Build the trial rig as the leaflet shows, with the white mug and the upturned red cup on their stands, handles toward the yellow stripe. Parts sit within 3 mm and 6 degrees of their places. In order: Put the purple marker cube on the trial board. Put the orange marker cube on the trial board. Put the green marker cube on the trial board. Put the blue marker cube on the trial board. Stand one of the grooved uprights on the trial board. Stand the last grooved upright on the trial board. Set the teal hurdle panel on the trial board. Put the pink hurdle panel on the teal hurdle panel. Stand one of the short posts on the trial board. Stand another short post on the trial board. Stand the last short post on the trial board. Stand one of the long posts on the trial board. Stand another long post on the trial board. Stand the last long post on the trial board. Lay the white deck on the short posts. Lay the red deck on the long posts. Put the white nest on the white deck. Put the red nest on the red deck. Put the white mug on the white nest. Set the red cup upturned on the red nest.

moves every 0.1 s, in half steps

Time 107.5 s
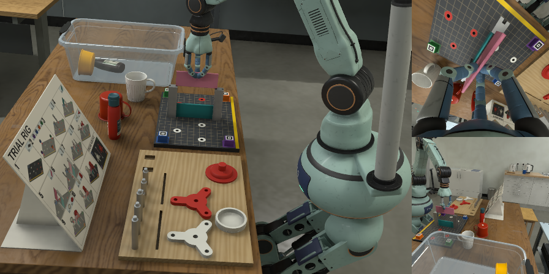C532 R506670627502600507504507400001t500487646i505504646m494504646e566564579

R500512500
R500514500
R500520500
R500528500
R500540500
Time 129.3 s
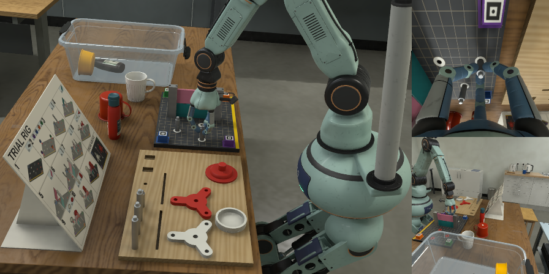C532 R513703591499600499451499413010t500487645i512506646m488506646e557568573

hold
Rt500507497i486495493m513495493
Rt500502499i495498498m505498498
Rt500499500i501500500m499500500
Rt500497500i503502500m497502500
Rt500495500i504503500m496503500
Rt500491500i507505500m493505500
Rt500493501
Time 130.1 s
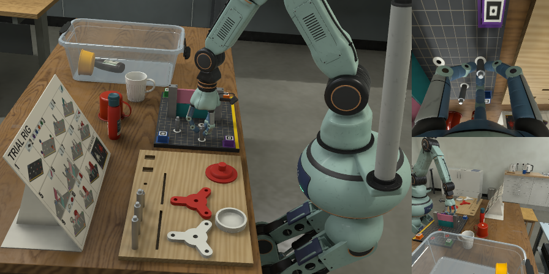C532 R513704591499600499451498413021t500482646i516509646m484509646e557568573

hold
Ri501501500
hold
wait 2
R500496500
R500480500
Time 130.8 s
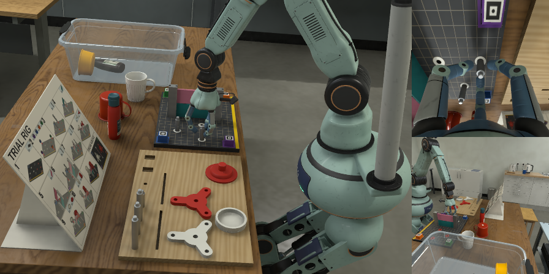C532 R513703591498600499451498413030t500477646i520512646m480512646e557568573

R499460497
R490442478
R480434452500498500500
R468450426501494498500
R458472408501492498500
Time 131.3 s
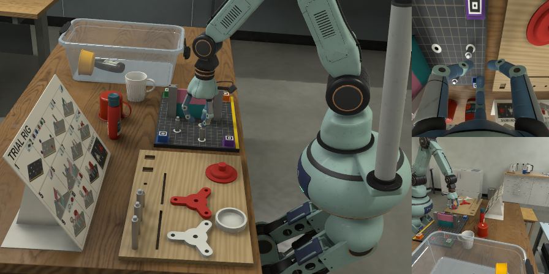C532 R509689582499600500452499412030t500477646i520512646m480512646e565562567

R456490400498490499500
R455498397498490499500
R455500397500490500500
R455502397497490501500
R454502396497490501500
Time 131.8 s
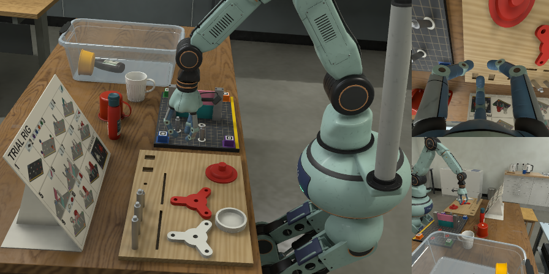C532 R497688555499600500461500408030t500477646i520512646m480512646e559565558

R455502397498490499500
R457502398500492500500
R455502397499492502500
R456502400497490501500
R455504397497490501500
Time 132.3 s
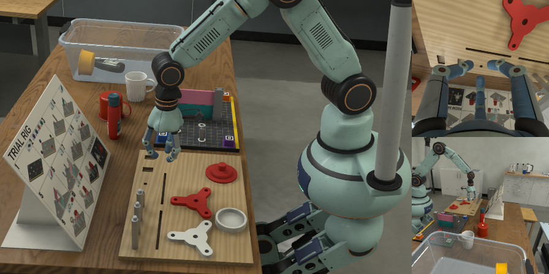C532 R485688527500600500469500405030t500477646i520512646m480512646e550573546

R456506400499490502500
R459510406500492500500
R465514420498494499500
R475518442
R484516464
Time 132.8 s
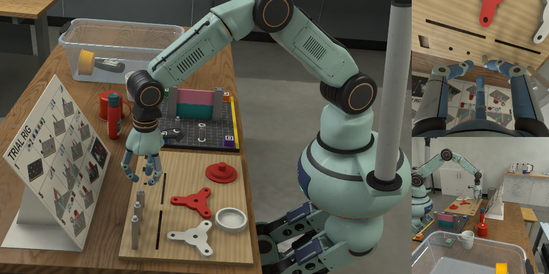C532 R475691504501600500475500403030t500477646i520512646m480512646e542585535

R493514481
R497510493
R498506499
hold
hold
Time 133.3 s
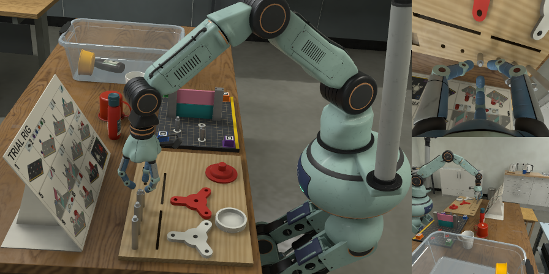C532 R474693501500600499475500403030t500477646i520512646m480512646e541587534

hold
R500516500
R499532502501498503500
R499538502
R502534501500500500500
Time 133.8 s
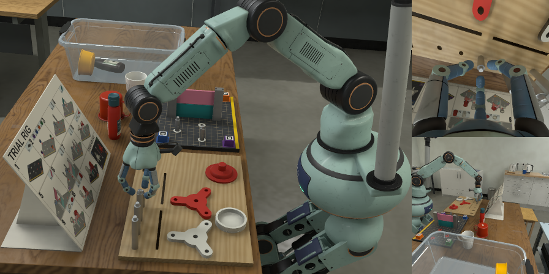C532 R474700501499600500476500403030t500477646i520512646m480512646e539589533

R502524501
R500514500
R500508500
hold
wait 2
Rt500505500i496497500m504498500
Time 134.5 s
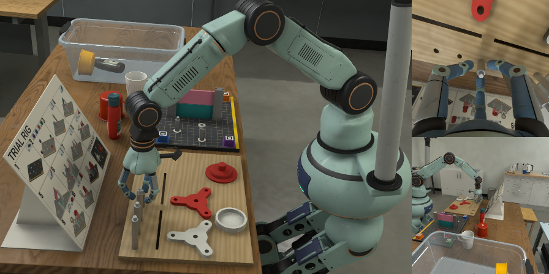C532 R474703502499600500475499403030t500477646i520512646m480512646e538591532

hold
Rt500505500
Rt500505500i496498500m504498500
Rt500505500i496498500m504498500
Rt500505500i496498500m504498500
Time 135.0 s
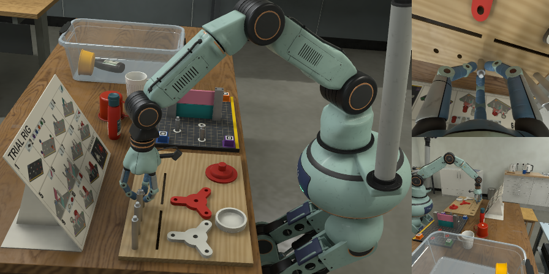C532 R474703502499600500475499403017t500485647i515508647m485509646e538591532

Rt500505500i495498500m504498500
Rt500505500i498499500m504497500
Rt500502499i496498498m503498499
Rt500507496i490494494m509494495
Rt500510494i485491491m514492491
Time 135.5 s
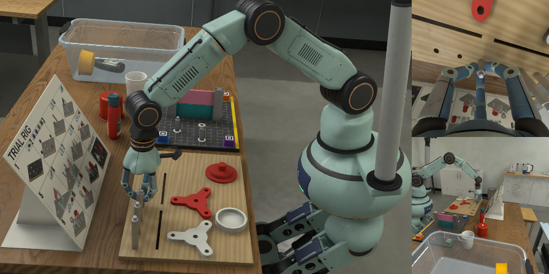C532 R474702502499600500475499403012t500488647i512507647m487508647e538591532

Rt500509495i488493493m511494493
R500494500t500508496i489493494
R500482500
R504472512
R511466532500502500500
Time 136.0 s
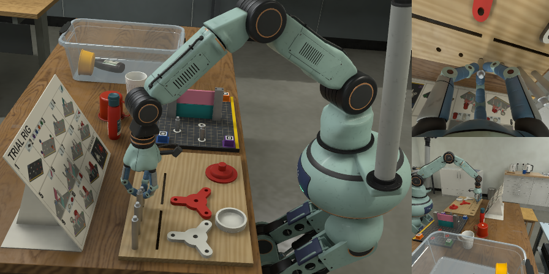C532 R474699502499600500475500403011t500488646i512507646m488507646e539589533

R520468559500506500500
R528478583500512500500
R534486601500518500500
R536492605501522498500t500509495i487492492m512494493
R536496605501524498500t500510494i486491491m514493492
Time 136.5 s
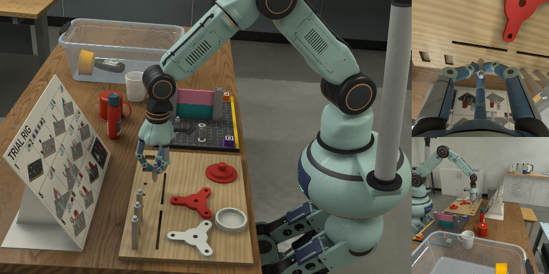C532 R482694525499600499463499407010t500488646i512507646m488507646e546577545

R535496604501524498500t500512493i484491490m515492491
R535496606501524498500t500511494
R535498606501524498500i485491491
R535498604500524500500
R536496605502524501500
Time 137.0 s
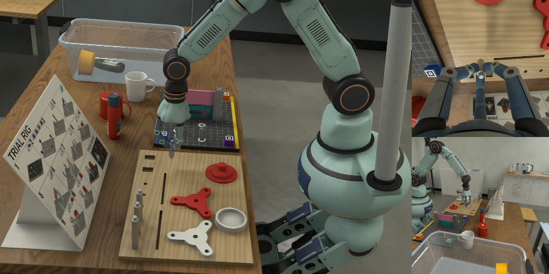C532 R491694553499600499443499418010t500489646i512507646m488507646e553570557

R536496605503524499500
R535498604501524498500
R535498606501524498500
R535498606501522498500
R536498605503522499500
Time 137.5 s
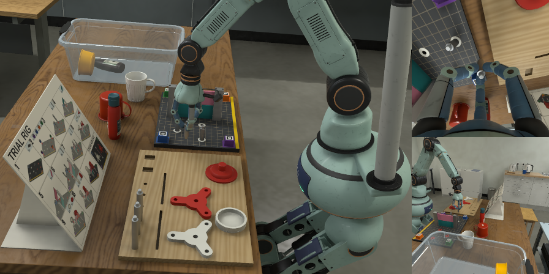C532 R501693582500600499427499432010t500489646i512507646m488507646e558567568

R536498605503524499500
R534500601501522498500
R534504601501520498500
R530510589503516499500
R524516571502510501500
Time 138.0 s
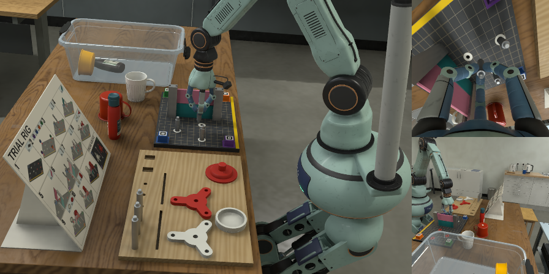C532 R511694609500600499415500448010t500489646i512507646m488507646e560567579

R515518544
R507518523
R502516508
R502510501
R500504500
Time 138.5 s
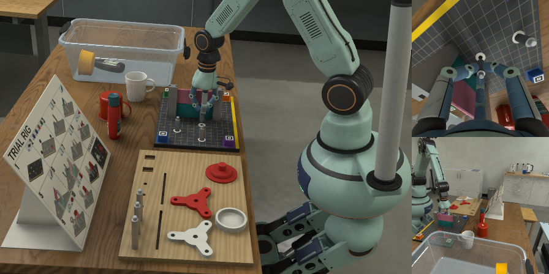C532 R513698616499600500414499449010t500489646i512507646m488507646e558570583

hold
hold
hold
R501508498
R503516499
R502516501
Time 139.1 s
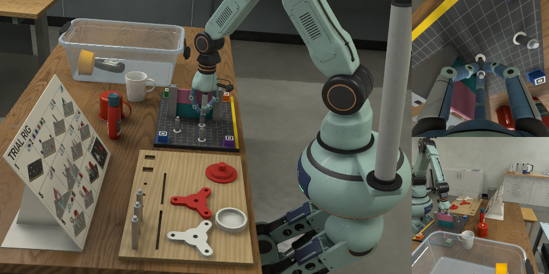C532 R513700616500600500414499449010t500489646i512507646m488507646e557571583

R500512500
R500510500
R500510500
R500510500m516493491
R500508500
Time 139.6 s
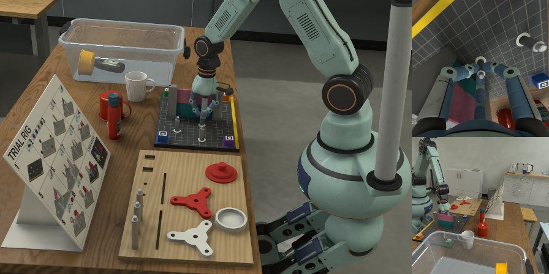C532 R513703616499600500414499449010t500489646i512507646m488507646e556572584

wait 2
Rt500506497i492495496m508496496
Rt500499500i499500500m501500500
Rt500498500i502501500m498501500
Rt500496500i503502500m497502500
Rt500491500i507504500m493504500
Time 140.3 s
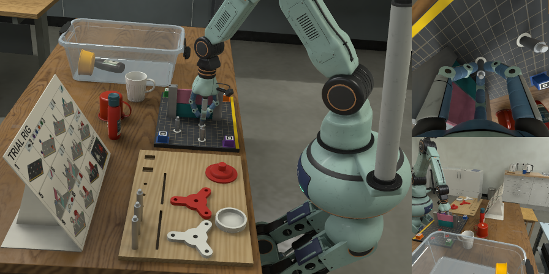C532 R513703616499600500414499449016t500485646i514508646m486509646e556572584

Rt500491500i507504500m492505500
Ri505503500m495503500
hold
hold
Rt500500501m500499501
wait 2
R500488500
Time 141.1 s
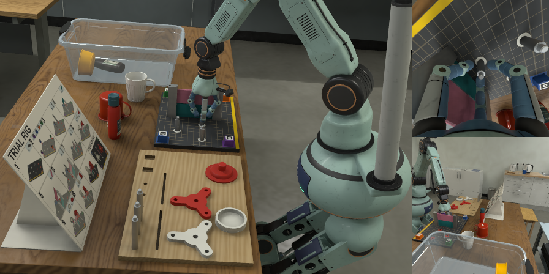C532 R513703616499600500414499449030t500477647i520511646m479511647e555572584

R500470500
R496454483
R489444458500502500500
R479450431500504500500
R471466409500508500500
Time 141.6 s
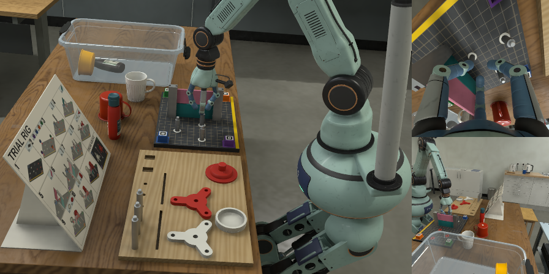C532 R511692607499600500413499450030t500477647i520511646m480511647e561566577

R469478398498512499500
R468484396498514499500
R469488398499514502500
R468490396497514501500
R468488393498514499500
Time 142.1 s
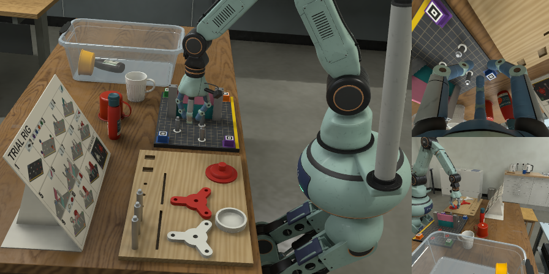C532 R502687579499600500408499462030t500477647i520511646m480511647e562564566

R468488396498514499500
R468488396497512501500
R469490394497512501500
R467490395499514502500
R467490397497514501500
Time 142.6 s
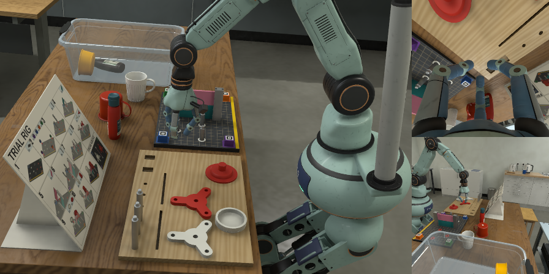C532 R493684551499600500403499474030t500477647i520511646m480511647e559565556

R468488396497514501500
R468488396498514499500
R468490396498514499500
R469490398499514502500
R467488395499514502500
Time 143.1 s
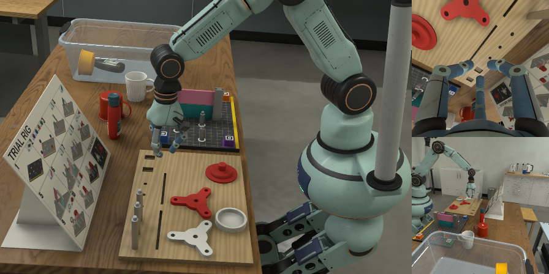C532 R485681523499600500401499487030t500477647i520511646m480511647e553571546

R468490393497514501500
R470494397498512499500
R469496398500510500500
R472500408499508502500
R479506428497506501500
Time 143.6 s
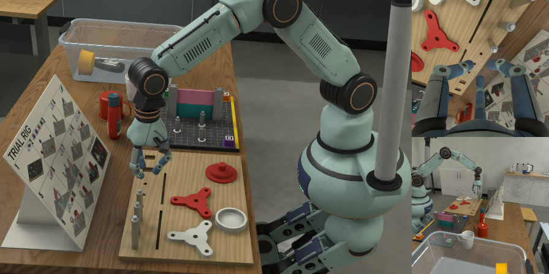C532 R476679495499600500400499498030t500477647i520511646m480511647e546581532

R486510451
R492512474
R496512488
R498508496
R500504500
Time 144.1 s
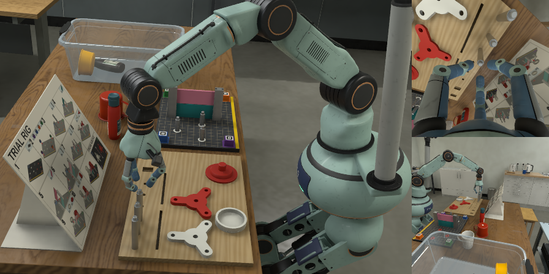C532 R474682488499600499400499499030t500477647i520511646m480511647e543586528

hold
hold
hold
R500518500
R500534500
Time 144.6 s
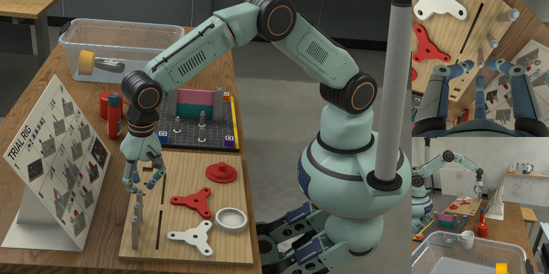C532 R474685488499600499400499499030t500477647i520511646m480511647e543587528

R500538500502500501500
R500532500
R500524500
R499514502
hold
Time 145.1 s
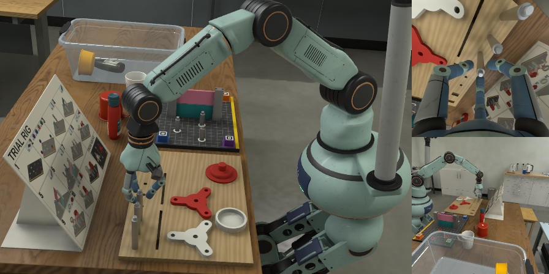C532 R474691488499600500400499499030t500477647i520511646m480511647e541590527

R502502501
hold
hold
Rt500506500i496498500m505498500
hold
Rt500506500m505497500
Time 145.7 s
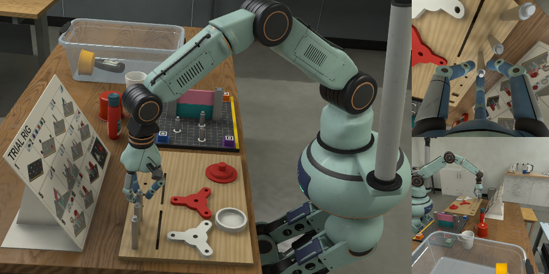C532 R474691488499600500400499499024t500481647i518510646m482510647e541590527

Rt500506499i496498500m505497499
Rt500506500i496498500m505497500
Rt500505500i496498500m505497500
Rt500505500i496497500m504498500
Rt500502498i497498498m504498498
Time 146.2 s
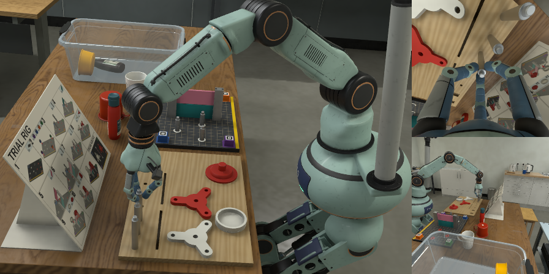C532 R474691488499600500400499499013t500488647i515509647m488507648e541589527

Rt500507496i490494495m509495494
Rt500511493i485491490m515491490
R498498499t500513493i483490490m516491490
R500488500
R501476503i484491491
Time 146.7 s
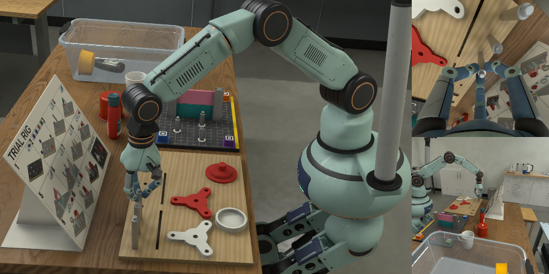C532 R474690488499600500400499499010t500489646i513508646m489506646e542589527

R506466520
R511460542m515492491
R518460570500502500500
R521462591500504500500
R526468603500504500500
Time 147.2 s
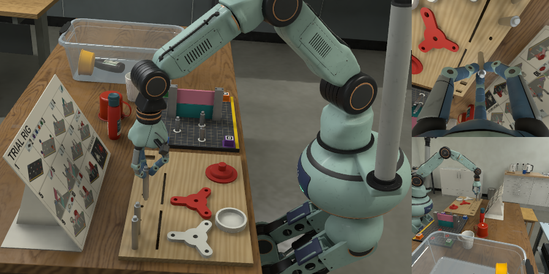C532 R478681502498600499400498500010t500489646i513508646m489506646e548578536

R526474606501504498500
R526476606501506498500
R526476606501506498500
R526476606501506498500
R525478605501506498500
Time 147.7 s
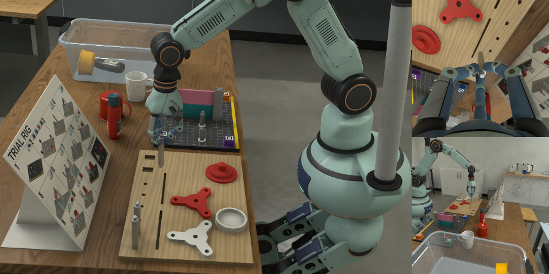C532 R485674530498600499400498505010t500489646i513508646m489506646e558567550

R525478607501506498500
R526478606501506498500
R525476605501506498500
R526476603503506499500
R526476606503504499500
